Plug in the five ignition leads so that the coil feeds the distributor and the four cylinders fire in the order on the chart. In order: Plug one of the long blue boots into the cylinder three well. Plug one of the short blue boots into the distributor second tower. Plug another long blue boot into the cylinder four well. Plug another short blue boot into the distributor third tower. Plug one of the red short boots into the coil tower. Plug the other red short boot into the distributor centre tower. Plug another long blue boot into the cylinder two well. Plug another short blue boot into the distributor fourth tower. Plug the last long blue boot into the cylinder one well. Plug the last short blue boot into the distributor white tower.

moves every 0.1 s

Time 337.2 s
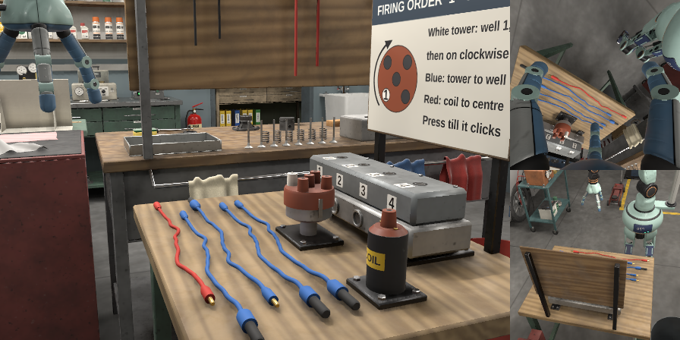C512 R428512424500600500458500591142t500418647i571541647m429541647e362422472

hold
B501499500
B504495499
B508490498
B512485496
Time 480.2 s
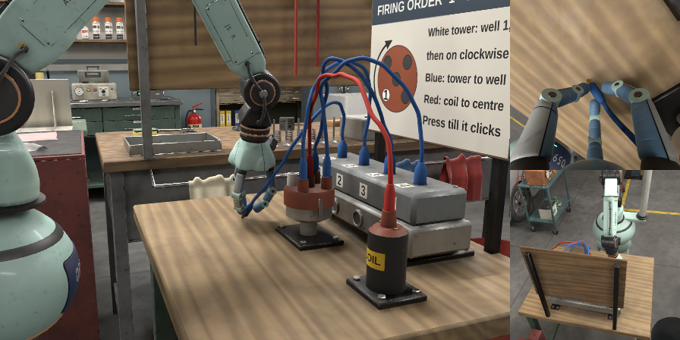C512 R496574505490598516553520417020t500484647i516509647m484509647e457443471

R500501500t500503500i496498500m505498500
Rt500503499i497498499m503498499
Rt500507496i491495495m509495495
R500496500t500511494i485492491m514492491
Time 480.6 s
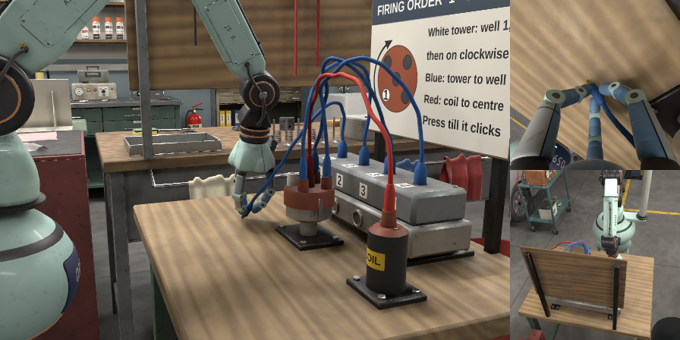C512 R496575505490598517553520417012t500487646i513507646m487507646e458443471

R500493500t500512494i484492491m515492491
R500489500t500510495
R500486500m515493492
R500481500
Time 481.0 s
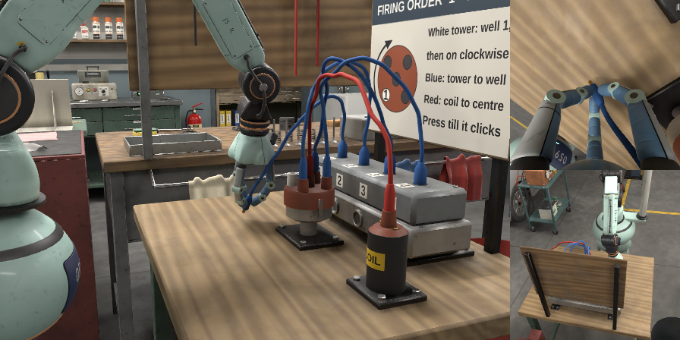C512 R496570505490598517553520417009t500489645i512507645m488506645e455441470

R500477500
R500477500
R500480500
R501488501
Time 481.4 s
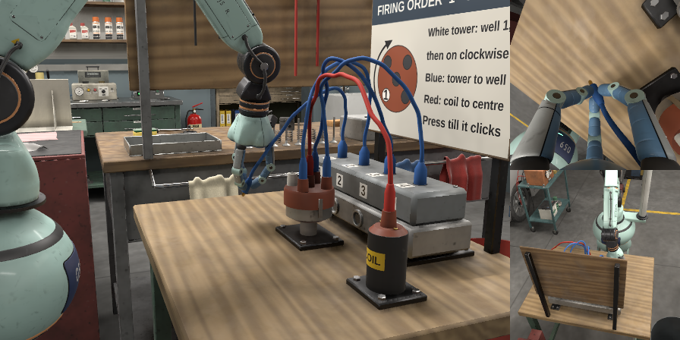C512 R496560505490598517553519417009t500489645i512507645m488506645e450436467

hold
R500500500
Rm515494492
R501498499500499500500t500511494i482491489m518493489
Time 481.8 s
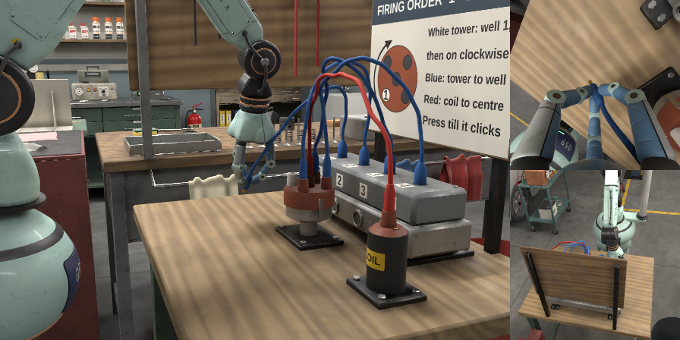C512 R496560505490598517553519417009t500489645i512507645m488506645e449436467

R507491493498495497500t500516491i476488484m524489484
R513483486495490493500i476487483m525489483
R519474479491484489500i475487483
R523468475488480486500
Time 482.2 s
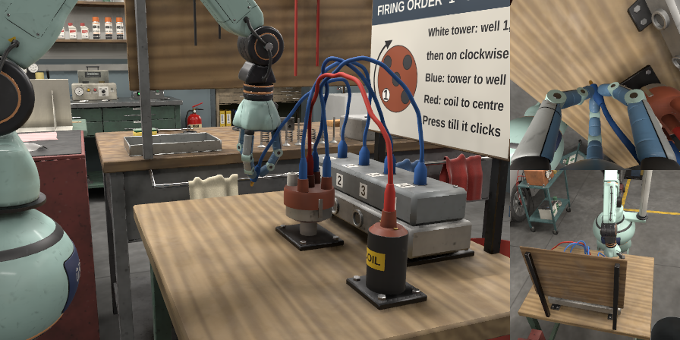C512 R502552499497600508566508425008t500490645i512507645m489506645e446433465

R524467474486480484500
R524467475485480482500
R522470476484481481500
R519475478484483482500
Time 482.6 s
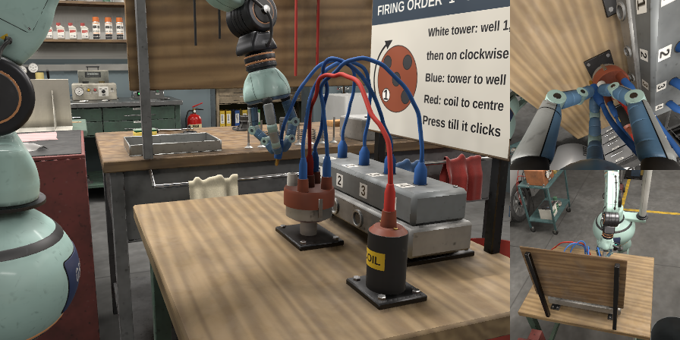C512 R512539488523597490582475449008t500490645i512507645m488506645e436427461

R514490485487488487500
R509505491492493492500
R504512496496497496500
R501512499
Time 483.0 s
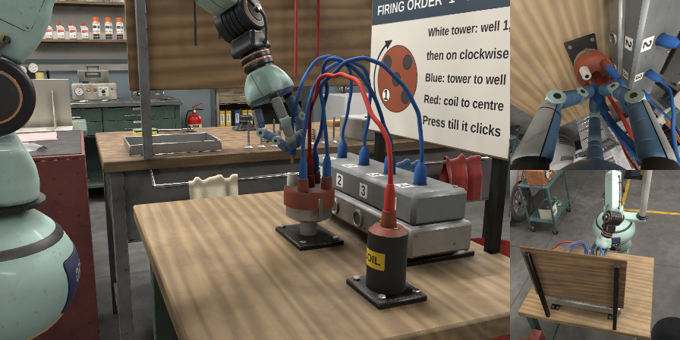C512 R517537483537591482583459463008t500490645i512507645m489506645e435427461

R500506500
hold
Rm525490484
hold
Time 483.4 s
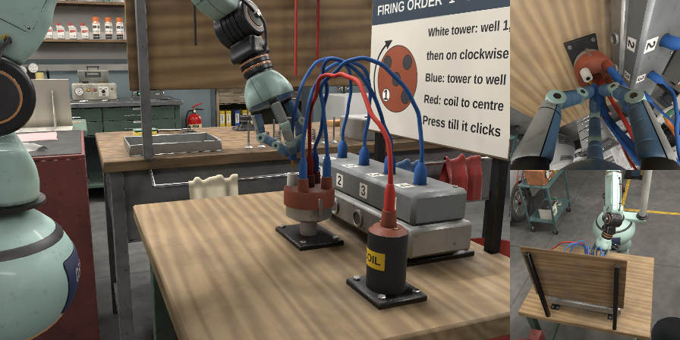C512 R517540482538591481583458464008t500490645i512507645m489506645e436427461

R500501500t500519488i471486478m529488479
R500504499501500501500t500522486i467484474m532486475
R500507498t500522485i467483473m533485474
R500506499i467483472
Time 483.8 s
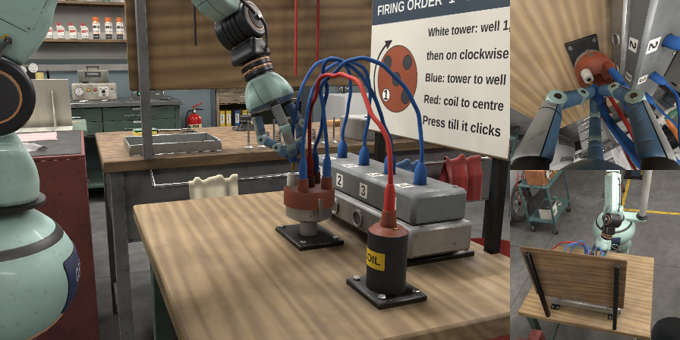C512 R517541482537591482584459463008t500491644i512507645m489507645e437428462

R500505500500500501500
R500504500t500521486
R500505500
R500506500
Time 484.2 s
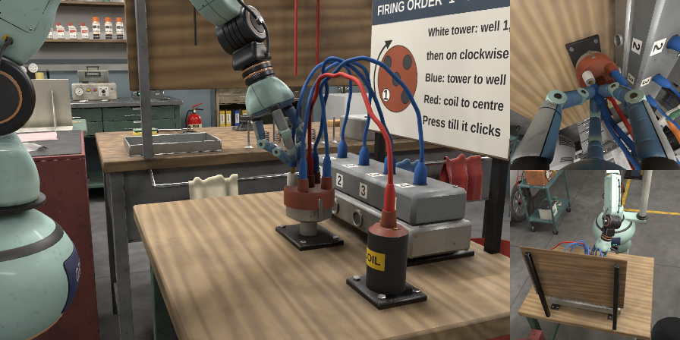C512 R517543482536592482584460463007t500492644i512507645m489507645e438428462

R500508500
R500509500
R500510500
R500511499i466483471m533485473
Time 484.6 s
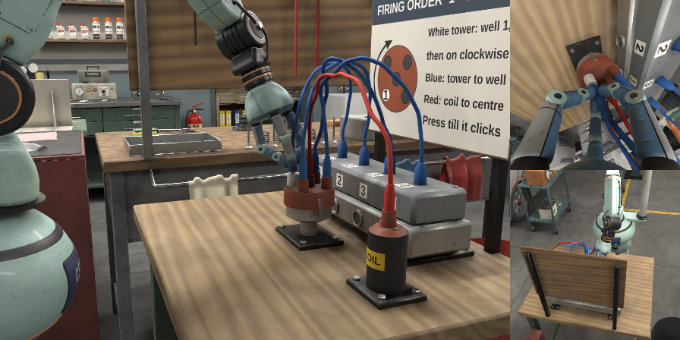C512 R517546482536591482584459463007t500492644i512508645m489507645e439429463

R501512499t500520487i467483473
R501511500
R501510500t500521485i469481474m531481474
hold
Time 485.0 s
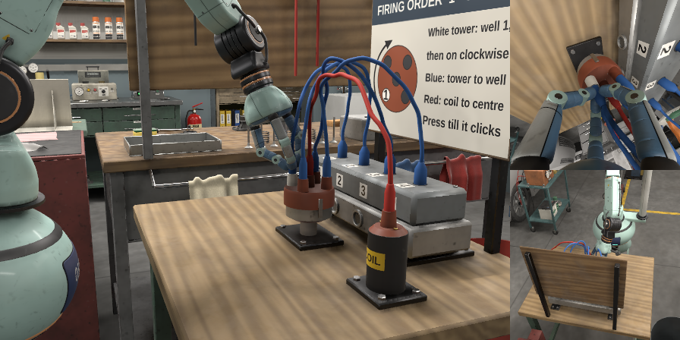C512 R517547482537591482583459463007t500493643i512509645m489508645e440430463

hold
R502507499
R502504499
R501501500
R501499500
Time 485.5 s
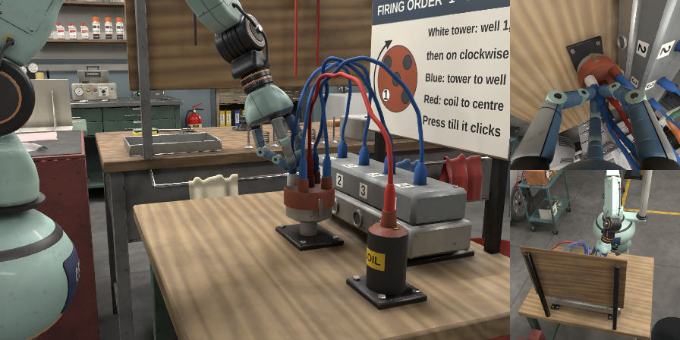C512 R517547482537591482584459463007t500493643i512508645m489507645e440429463

R501499500
R501499500
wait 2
R500500500t500512493i482490489m517491489
R500501500t500501500i499500500m501500500
Rt500498500i502501500m498501500
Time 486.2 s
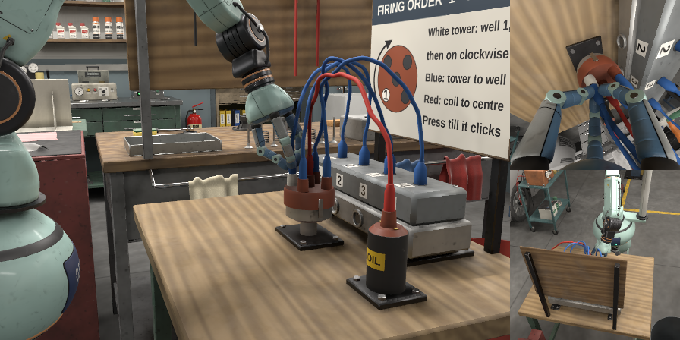C512 R517546482536591482584460463010t500490645i513508646m487507646e440429463

R500500500t500497500i503502500m497502500
R500496500t500497499
R498490501
R494481503i499500500
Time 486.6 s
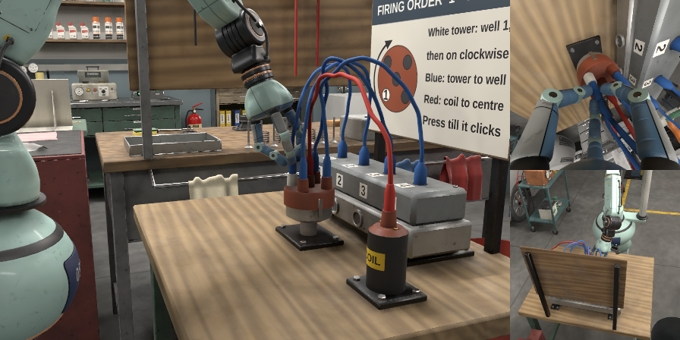C512 R517544482536591482584460463016t500487644i516509645m485508645e438429462

R492474504t500496502i501500501m499501501
R493476503t500495502i502501501m498501501
R495481503t500494502m498502501
R497490502
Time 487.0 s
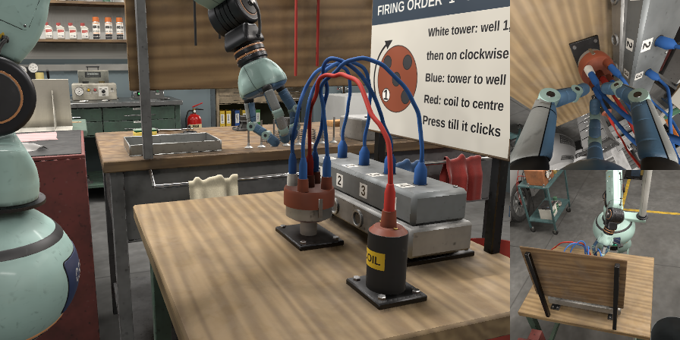C512 R514534484536591482584460463022t500481646i517510646m484509646e432425460

R499498500500500500500
R500500500m499501500
hold
R498500501t500493500i506504500m494503500
R487498508501500502500t500481500i516510500m484509500
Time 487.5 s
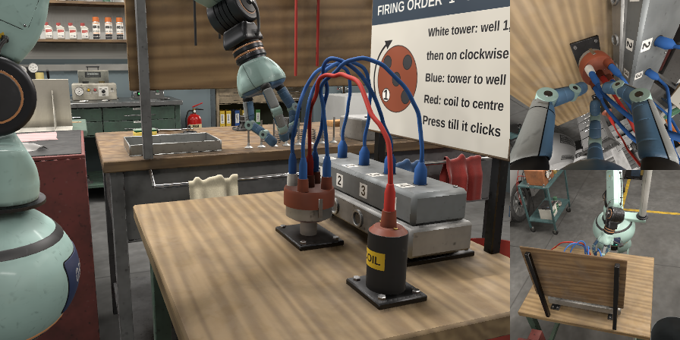C512 R512534484536592482584460463030t500476646i520512646m480512646e431425459

R474494516502500505500t500471500i525515500m475514500
R460491524503500507500t500475500i523513500m477513500
R450489530505500509500
R447488532505500510500
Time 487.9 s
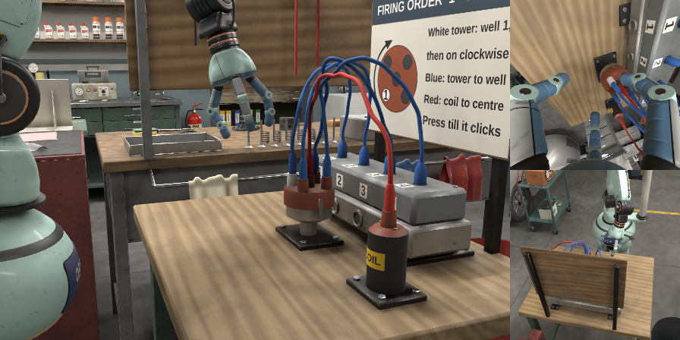C512 R494530496526596488588471461086t500448646i544525647m456525646e423422457

R447489532505500510500
R455491527504500509500
R467493520503500507500
R482496511502500505500
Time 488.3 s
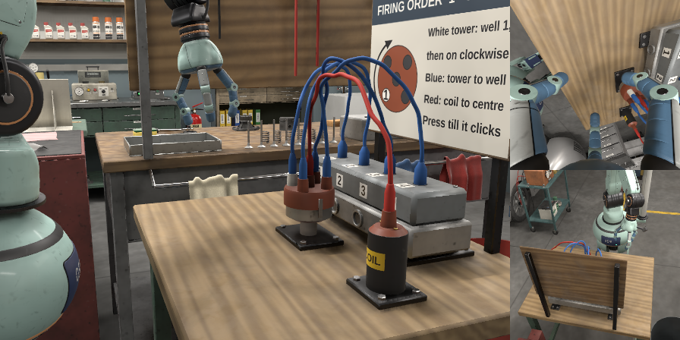C512 R476526506516598492590482461088t500448646i545526646m455526646e417420455

hold
hold
hold
hold
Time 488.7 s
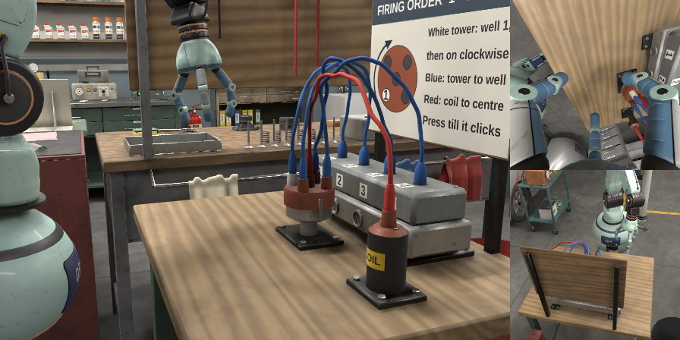C512 R476526506515599493590484460088t500448646i545526646m455526646e417420455

hold
hold
hold
hold
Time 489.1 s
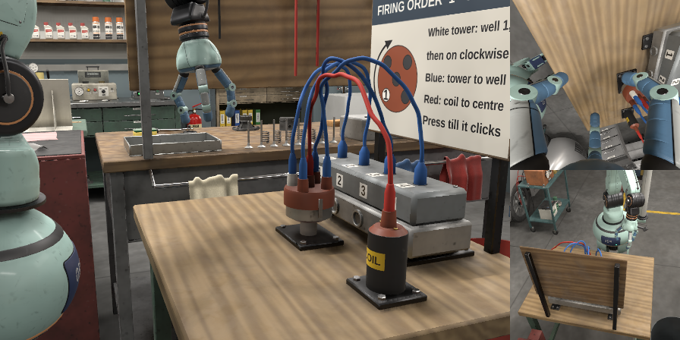C512 R476526506515599493590484460088t500448646i545526646m455526646e417420455

hold
hold
hold
hold
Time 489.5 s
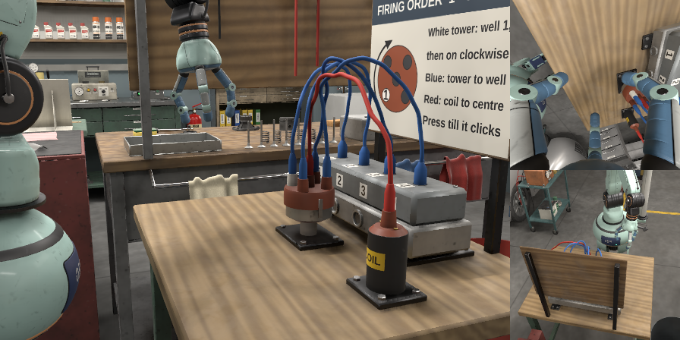C512 R476526506515599493590484460088t500448646i545526646m455526646e417420455

done
